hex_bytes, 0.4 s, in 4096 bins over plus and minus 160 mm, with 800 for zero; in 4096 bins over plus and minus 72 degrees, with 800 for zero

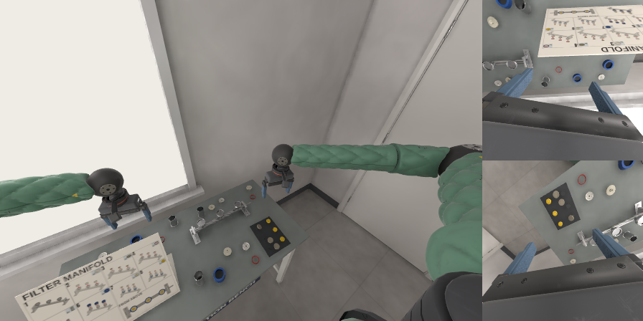R 163 557 517, 0 100 0, -96 0 -27, 110. L -419 555 364, 0 100 0, -96 -1 -27, 110. Base. Camera 1712, 0 59 81, 100 0 0

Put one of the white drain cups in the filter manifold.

81F87888C80D80780060779C78886880A8058015D1800800800
